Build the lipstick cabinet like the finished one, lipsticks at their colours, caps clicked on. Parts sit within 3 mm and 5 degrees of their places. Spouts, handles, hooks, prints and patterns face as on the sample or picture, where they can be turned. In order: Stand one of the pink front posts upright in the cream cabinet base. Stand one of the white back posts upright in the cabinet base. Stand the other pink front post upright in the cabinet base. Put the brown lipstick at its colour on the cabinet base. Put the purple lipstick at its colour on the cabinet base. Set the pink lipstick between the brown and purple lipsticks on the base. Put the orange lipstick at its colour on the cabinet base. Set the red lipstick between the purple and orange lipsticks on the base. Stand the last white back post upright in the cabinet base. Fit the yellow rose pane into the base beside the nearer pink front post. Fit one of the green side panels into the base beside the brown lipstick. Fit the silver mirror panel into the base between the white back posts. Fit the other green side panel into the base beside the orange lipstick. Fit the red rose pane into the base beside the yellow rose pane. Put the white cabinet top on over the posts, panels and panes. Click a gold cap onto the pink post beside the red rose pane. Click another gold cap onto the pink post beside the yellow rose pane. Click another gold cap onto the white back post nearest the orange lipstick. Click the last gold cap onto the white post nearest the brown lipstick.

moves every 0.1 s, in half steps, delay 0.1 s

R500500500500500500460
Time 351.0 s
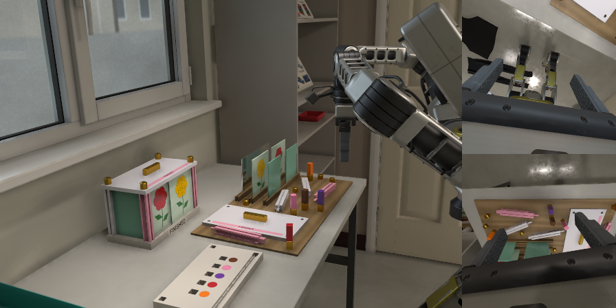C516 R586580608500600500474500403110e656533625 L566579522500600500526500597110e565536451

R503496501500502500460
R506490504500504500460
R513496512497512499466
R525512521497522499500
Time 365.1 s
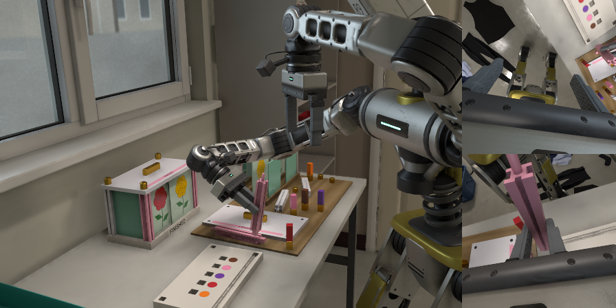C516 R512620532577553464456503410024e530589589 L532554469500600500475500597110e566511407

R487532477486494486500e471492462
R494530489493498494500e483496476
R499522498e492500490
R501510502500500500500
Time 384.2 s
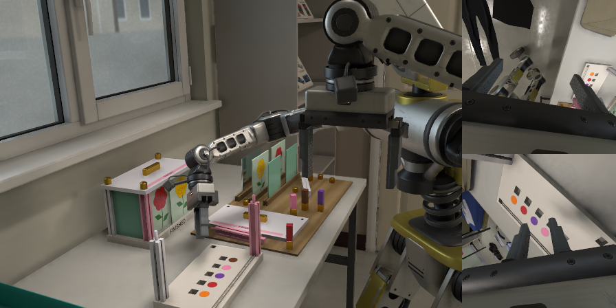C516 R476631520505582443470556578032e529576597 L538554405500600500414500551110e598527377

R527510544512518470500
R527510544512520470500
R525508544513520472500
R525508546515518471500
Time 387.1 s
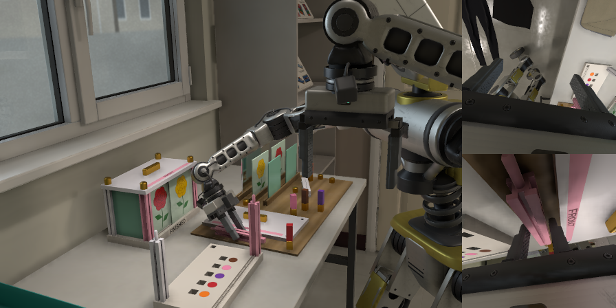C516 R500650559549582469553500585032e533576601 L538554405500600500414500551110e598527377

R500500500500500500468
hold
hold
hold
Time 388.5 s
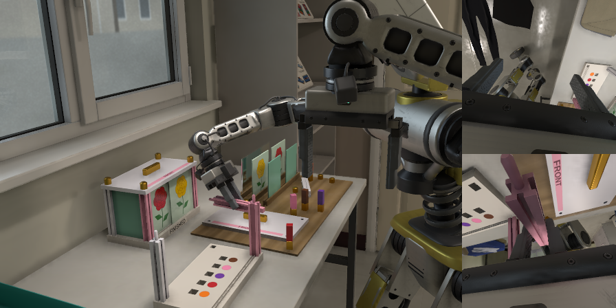C516 R499621559548582470553500585024e537565608 L538554405500600500414501551110e598527377

R497396474506498511500
R494402460508498516500
R488412445511498524500
R487424435513498529500
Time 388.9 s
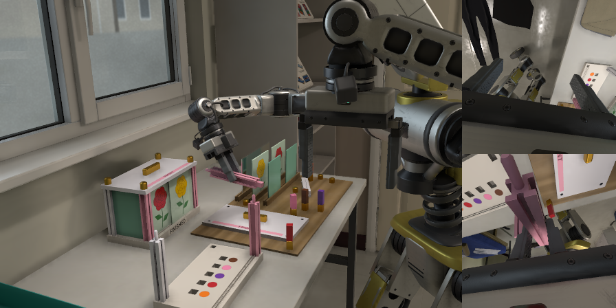C516 R498599551537590476552502586024e535559607 L538554405500600500414501551110e598527377

R486436426514498531500
R485446425514498533500
R484452423515498535500e461466452
R484460423515498535500
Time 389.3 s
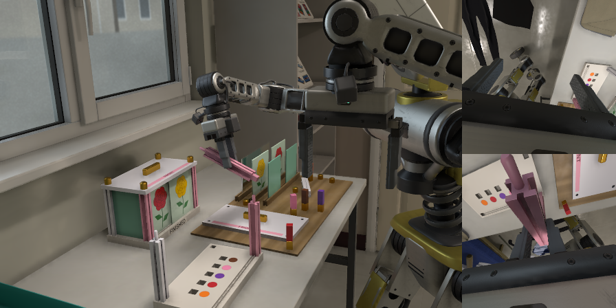C516 R494587534514598487549504587024e527553598 L538554405500600500414501551110e598527377

R484470423516498532500
R485480425516498532500
R485492425517498534500e467472433
R484504423517498534500e473464433
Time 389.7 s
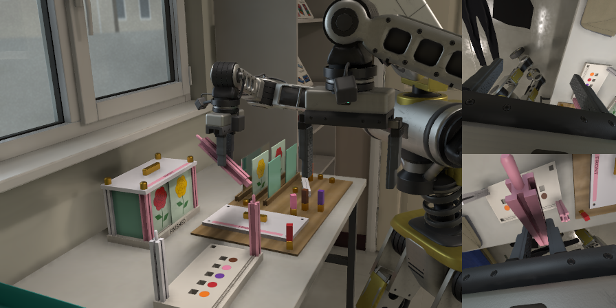C516 R491582518488599500547505588024e518547584 L538554405500600500414501551110e598527377

R484514423517498534500e476466424
R483524425517498534500
R483536425516496532500
R485546425516496532500
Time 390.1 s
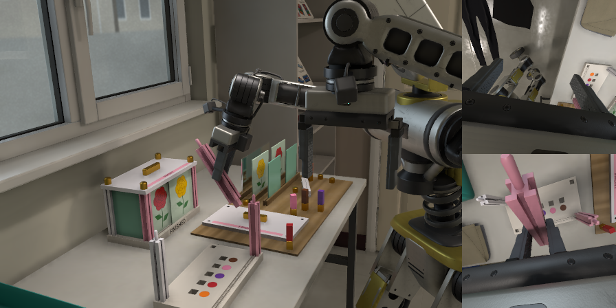C516 R487587501464592513544505590024e513542566 L538554405500600500414501551110e598527377

R487556424519498534500
R487564424519498534500
R487570424516498532500
R488574426516498532500
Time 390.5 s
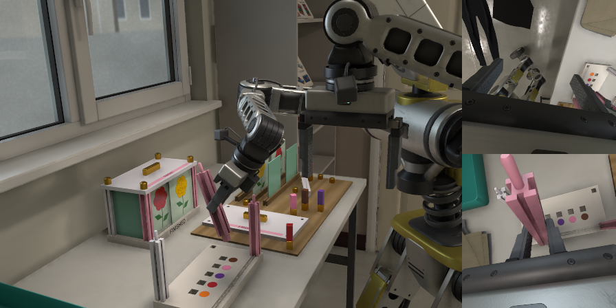C516 R484601484442578524542503591024e512547542 L538554405500600500414501551110e598527377

R489576429517498530500
R489578436516498526500
R492580450512498521500
R495576463508500516500
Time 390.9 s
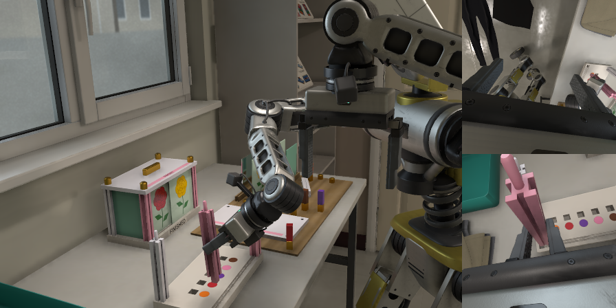C516 R482617470427561532540500592024e518559520 L538554405500600500414500551110e598527377

R498558482
R498538494501500502500
R498520501
hold
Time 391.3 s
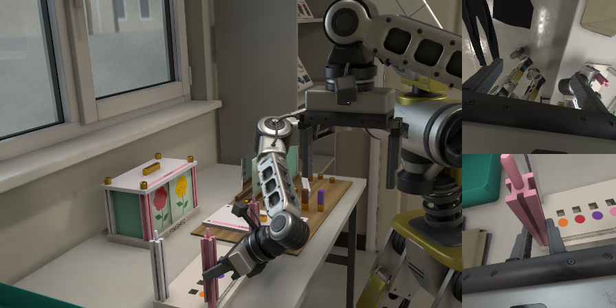C516 R481627468425558533540501592024e521565515 L538554405500600500414500551110e598527377

hold
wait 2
R501506502
R499514503502500499500
R499518503
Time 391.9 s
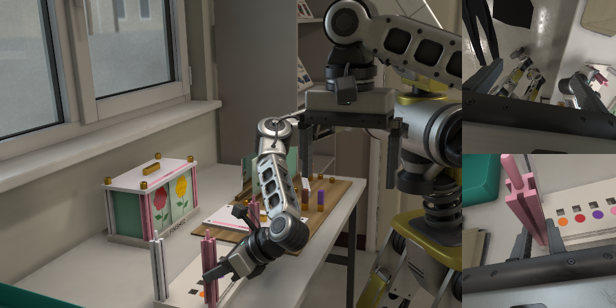C516 R481628468425558533540500591024e521566515 L538554405500600500414500551110e598527377

R500516500
hold
hold
R500508500
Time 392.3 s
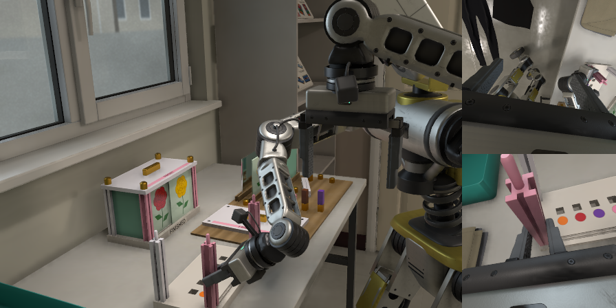C516 R481629468425557533540500591024e522567515 L538554405500600500414500551110e598527377

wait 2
R501514502
R501522502
R500530500499500496500
R500536500498500494500
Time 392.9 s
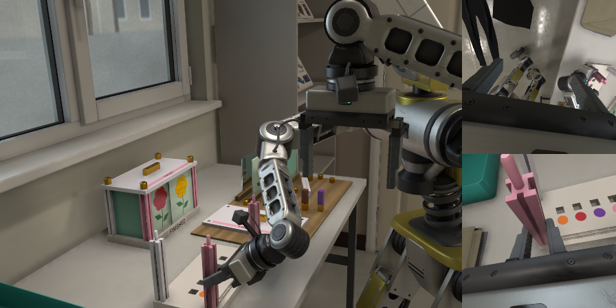C516 R481631468425557533540500591024e522568514 L538554405500600500414500551110e598527377

R501536502497500492500
R501532502
R501532502497498492500
hold
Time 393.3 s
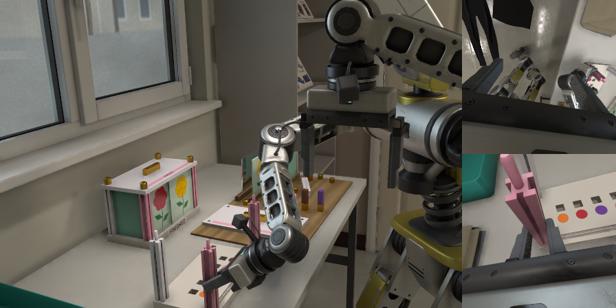C516 R481632468425557533541500591024e522569514 L538554405500600500414500551110e598527377

R501528502
R501522502498498494500
R501516502
R501512502499498496500
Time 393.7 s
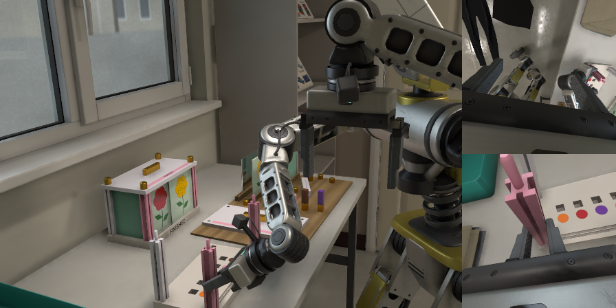C516 R481632468425557533541500591024e522569514 L538554405500600500414500551110e598527377

R501510502
hold
hold
R501506502
R501504502501500496516
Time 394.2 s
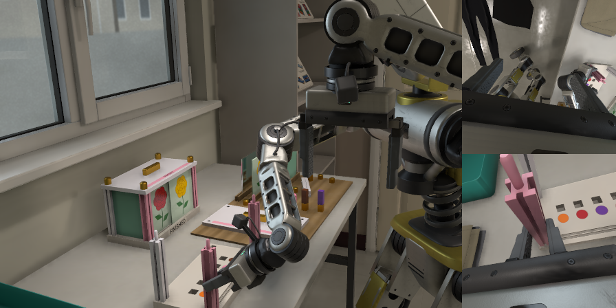C516 R481632468425557533540500592024e522569515 L538554405500600500414500551110e598527377

hold
R500500500
hold
R501498497
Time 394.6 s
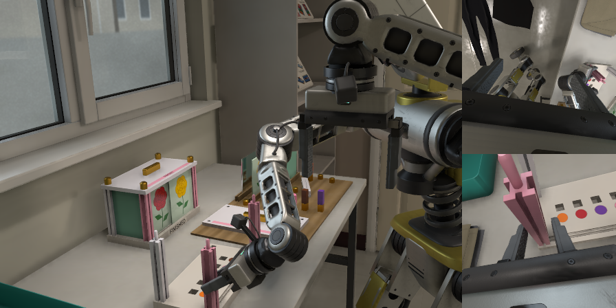C516 R481633468426559533540499592040e522569515 L538554405500600500414500551110e598527377

R508490497
R515476494
R518450491
R518424491
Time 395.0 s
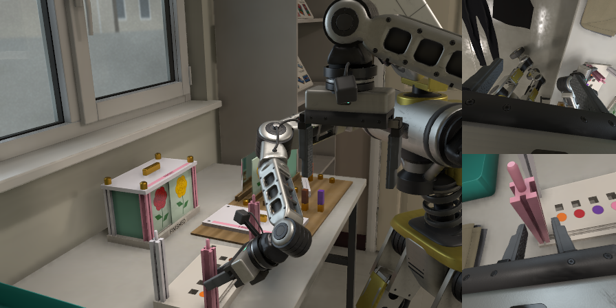C516 R484627467426559533540500592040e521566515 L538554405500600500414500551110e598527377

R511404496
R503396503500500500494e488432515 Le502500499
R499402522497500497500e484426531
R499416543495502493500e479432553
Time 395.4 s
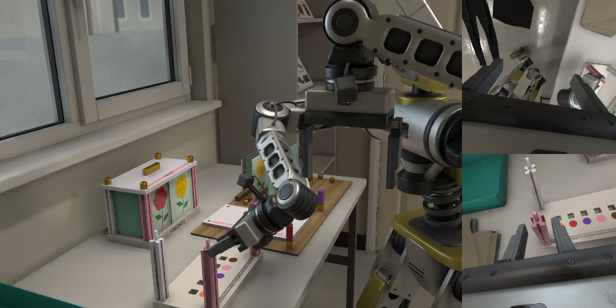C516 R485605468426560532540500592034e518551519 L538554405500600500414500551110e598527377

R496444572493502488500e471452583
R494472594490502484500e469468607
R494496606489504483500
R497510608489504481500
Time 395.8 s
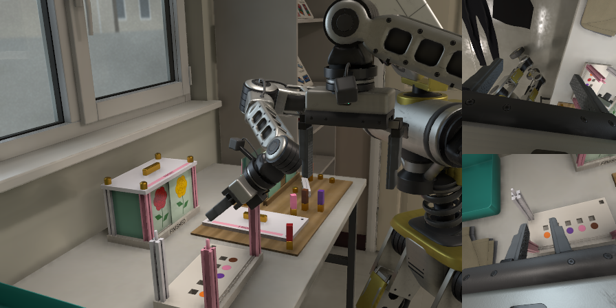C516 R484597487434569528541502591034e512543541 L538554405500600500414500551110e598527377

R497516608489502481500
R497518608489504481500
R499518607489504481500
R501518608489504483500
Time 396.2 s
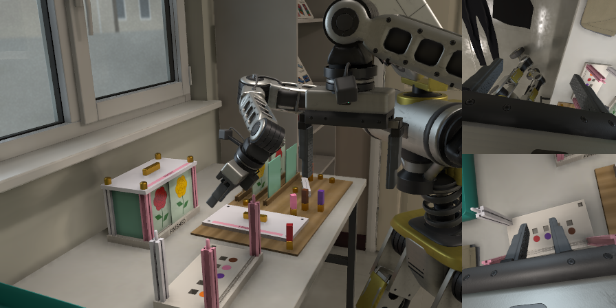C516 R484601510445580523544505590034e513545569 L538554405500600500414500551110e598527377

R506518609489504481500
R511520607489502481500e553508617
R520520606489502481500
R528520605490504478500
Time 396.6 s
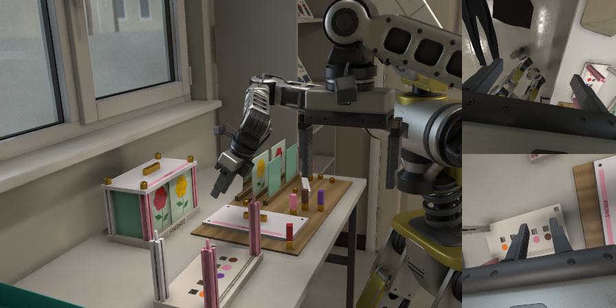C516 R486605531456588517546506589034e521547589 L538554405500600500414500551110e598527377

R535522602490504478500
R543522599488504479500
R550522597488504479500
R558522594490504478500
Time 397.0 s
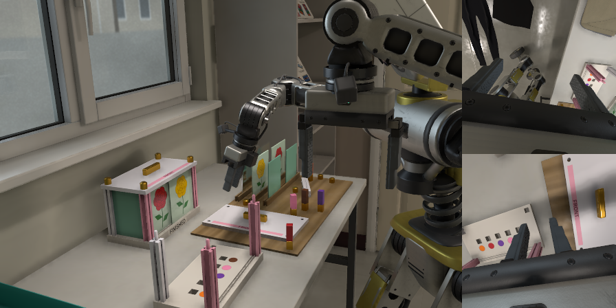C516 R496610556473596508549507587034e545553615 L538554405500600500414500551110e598527377

R564522587491504480500
R571524583491504480500
R578524578491504480500
R581524575491504480500e610520521
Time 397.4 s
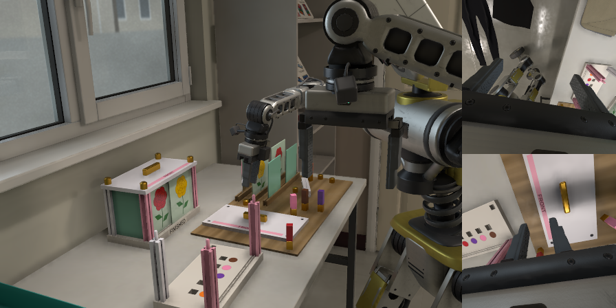C516 R512615574487599501552506585034e569557625 L538554405500600500414500551110e598527377

R584522572492504479500e610518515
R587522568492504479500e606518504
R589522568492504479500
R586524566491504480500
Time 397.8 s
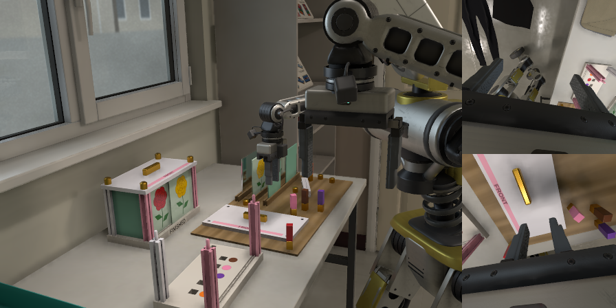C516 R531620589502600494556504583034e593560626 L538554405500600500414500551110e598527377

R587524568491504480500
R586524566492504479500e580500481
R577526559493502481500e560500482
R565528551494502485500e543498484
